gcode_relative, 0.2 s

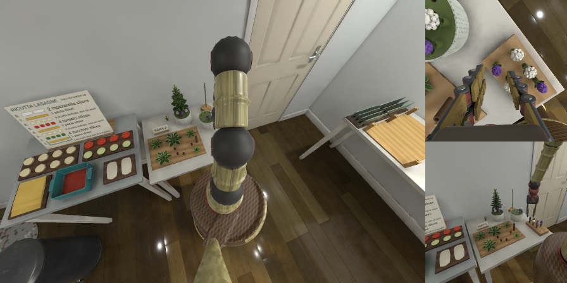R 305 -414 126, 0 0 -100, -97 -24 0, 37. Base. Camera 11 129 959, 27 -43 -86, -84 -54 0

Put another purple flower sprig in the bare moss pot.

G91 G1 X-0.8 Y0.9 Z-4.6
